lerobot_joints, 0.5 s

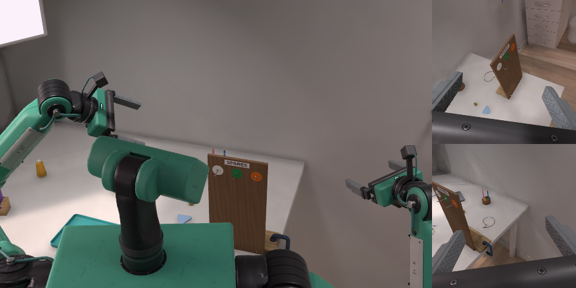R joints -4 47 61 131 -91 84 -17, 416 -497 1165, 89 33 -32, 39 -91 15, 110. L joints 76 36 -35 120 -89 79 -13, 507 57 1259, 32 -79 -53, -92 -13 -36, 110. Torso joints 604. Base. Camera -699 -132 2008, 83 0 -56, -1 -100 -2
{"right_j1.pos": -3.9, "right_j2.pos": 46.8, "right_j3.pos": 60.8, "right_j4.pos": 130.7, "right_j5.pos": -90.5, "right_j6.pos": 84.2, "right_j7.pos": -16.8, "right_grip.pos": 100, "left_j1.pos": 76.3, "left_j2.pos": 35.8, "left_j3.pos": -35.3, "left_j4.pos": 119.9, "left_j5.pos": -89.4, "left_j6.pos": 78.8, "left_j7.pos": -13.2, "left_grip.pos": 100, "t1.pos": 604.4, "forward.pos": 0.0, "left.pos": 0.0, "turn_left.pos": 0.0}

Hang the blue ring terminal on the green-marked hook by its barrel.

{"right_j1.pos": -3.9, "right_j2.pos": 46.8, "right_j3.pos": 60.8, "right_j4.pos": 130.7, "right_j5.pos": -90.5, "right_j6.pos": 84.2, "right_j7.pos": -16.8, "right_grip.pos": 100, "left_j1.pos": 67.4, "left_j2.pos": 38.0, "left_j3.pos": -37.6, "left_j4.pos": 118.7, "left_j5.pos": -93.6, "left_j6.pos": 74.3, "left_j7.pos": -17.2, "left_grip.pos": 80, "t1.pos": 604.4, "forward.pos": -0.1, "left.pos": -0.2, "turn_left.pos": 0.0}
